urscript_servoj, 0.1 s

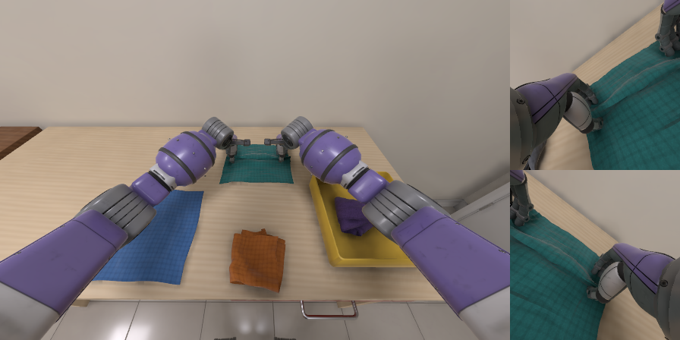R joints 81 18 -54 66 27 -64 40, 674 -101 814, 1 1 -100, 100 0 1, 30, tips 16 28 122, 21 72 125, 4 73 124, -12 75 122. L joints 79 16 -50 66 23 -65 39, 673 89 814, 1 0 -100, -100 1 -1, 32, tips 15 -26 123, 21 -73 125, 4 -73 124, -13 -76 122. Torso joints 413. Base. Head 0 48. Camera 169 0 1292, 67 0 -74, 0 -100 0
servoj([1.4114, 0.3172, -0.9454, 1.1587, 0.4663, -1.1108, 0.7019]) # right
rq_move(176) # right
set_thumb([0.016, 0.028, 0.122]) # right
set_index([0.021, 0.072, 0.125]) # right
set_middle([0.004, 0.073, 0.124]) # right
set_ring([-0.012, 0.075, 0.122]) # right
servoj([1.3766, 0.2710, -0.8760, 1.1602, 0.3986, -1.1352, 0.6762]) # left
rq_move(171) # left
set_thumb([0.015, -0.026, 0.123]) # left
set_index([0.021, -0.073, 0.125]) # left
set_middle([0.004, -0.073, 0.124]) # left
set_ring([-0.013, -0.076, 0.122]) # left
set_torso([0.413])
set_base([0.000, 0.000, 0.0000])
set_head([0.0018, 0.8371])

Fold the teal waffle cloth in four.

servoj([1.4075, 0.3122, -0.9492, 1.1411, 0.4663, -1.1019, 0.6977]) # right
rq_move(117) # right
set_thumb([0.015, 0.011, 0.124]) # right
set_index([0.021, 0.080, 0.126]) # right
set_middle([0.004, 0.079, 0.125]) # right
set_ring([-0.012, 0.078, 0.122]) # right
servoj([1.3753, 0.2665, -0.8787, 1.1427, 0.4001, -1.1281, 0.6721]) # left
rq_move(117) # left
set_thumb([0.015, -0.011, 0.125]) # left
set_index([0.021, -0.080, 0.126]) # left
set_middle([0.004, -0.080, 0.125]) # left
set_ring([-0.012, -0.078, 0.122]) # left
set_base([0.000, 0.000, -0.0001])
